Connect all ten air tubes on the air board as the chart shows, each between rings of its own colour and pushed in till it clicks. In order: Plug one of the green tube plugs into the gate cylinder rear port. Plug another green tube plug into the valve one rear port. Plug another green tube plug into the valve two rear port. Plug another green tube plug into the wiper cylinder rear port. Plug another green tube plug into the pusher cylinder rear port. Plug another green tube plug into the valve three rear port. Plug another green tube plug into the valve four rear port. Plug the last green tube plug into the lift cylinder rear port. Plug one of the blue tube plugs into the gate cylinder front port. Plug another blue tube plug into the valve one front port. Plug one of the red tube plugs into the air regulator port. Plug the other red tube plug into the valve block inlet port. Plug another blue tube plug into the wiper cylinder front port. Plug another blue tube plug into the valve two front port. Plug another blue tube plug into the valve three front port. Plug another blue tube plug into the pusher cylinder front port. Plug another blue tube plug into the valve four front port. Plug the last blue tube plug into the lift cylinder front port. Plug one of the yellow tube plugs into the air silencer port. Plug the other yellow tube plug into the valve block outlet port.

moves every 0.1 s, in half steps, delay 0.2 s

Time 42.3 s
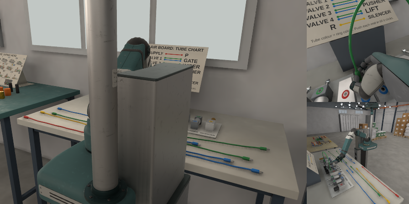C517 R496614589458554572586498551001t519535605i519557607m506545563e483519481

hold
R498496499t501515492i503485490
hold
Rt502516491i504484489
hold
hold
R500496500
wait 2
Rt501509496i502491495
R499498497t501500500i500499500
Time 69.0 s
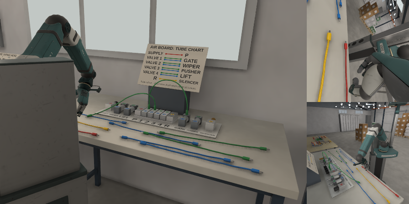C517 R404609534463592489529500404009t518529607i518564608m507544574e399501502

R495502504 B547500500
B541500500
B528500500
B512500500
hold
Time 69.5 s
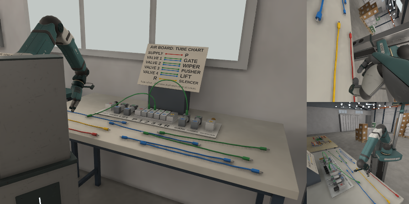C517 R389610553463592488529500404009t518529607i518564608m507544574e385501519

hold
hold
hold
hold
R502498504
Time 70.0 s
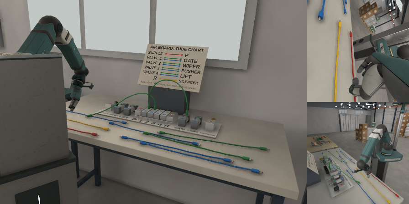C517 R389610553463592489529500404009t518529607i518564608m507544574e385501519

R516496528500504500500
R534492556501508498500
R556490578501510498500
R570494589501512498500
R571520580501514498500
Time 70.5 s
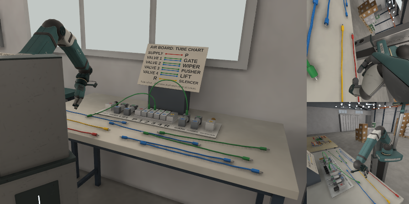C517 R397608563463592491524500403009t518529607i518564608m507544574e389508524

R560548559501512498500
R534556532
R510550511
R500530500
hold
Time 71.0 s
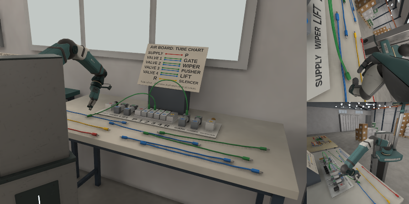C517 R409618577463593494516500401009t518529607i518564608m507544574e397527532

hold
hold
R496516491512500496500
R494532483522498495500
R496532484519498495500
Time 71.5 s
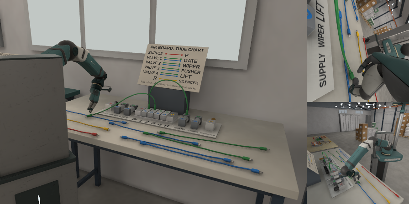C517 R409621576464593497516503401009t518529607i518564608m507544574e397525532

R497528493511500497500
R498520499
hold
hold
Rt499501500i500498500
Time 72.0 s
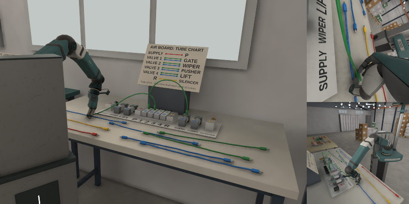C517 R408627574466594506517512402009t518529607i518564608m507544574e396521530

Rt500505500i501495500
Ri501495500
Ri501494500
Ri500494500
Rt500502498i500495497
